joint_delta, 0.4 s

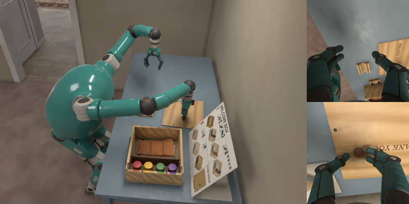R joints 130 30 -87 55 105 -87 -37, 620 16 47, 0 4 -100, 1 100 4, 39, tips 0 -28 145, 12 27 146, -12 27 146. L joints 146 101 -81 121 -58 107 40, 379 303 208, -1 1 -100, 97 -26 -1, 69, tips 0 44 146, 12 -42 147, -12 -42 147. Torso joints 327. Base. Camera 547 -1154 1090, -8 77 -63, 99 14 4

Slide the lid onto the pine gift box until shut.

R483501493510495524503498t500501501i500499501m500499501 L501499501500500501501501t500500500i500500500m500500500
